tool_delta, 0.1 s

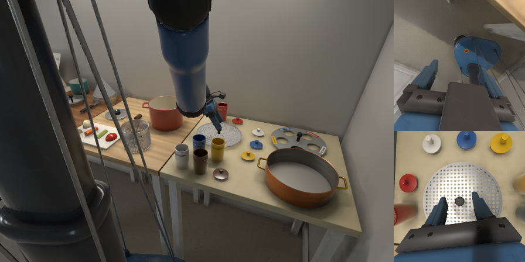R 114 552 952, 49 87 -11, -22 -1 -98, 56. L -484 502 634, 0 100 0, 100 0 -5, 94. Base. Camera 627, 0 53 85, 100 -1 0

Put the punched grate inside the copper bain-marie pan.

R489500518500499500460 L500500500 B500500500
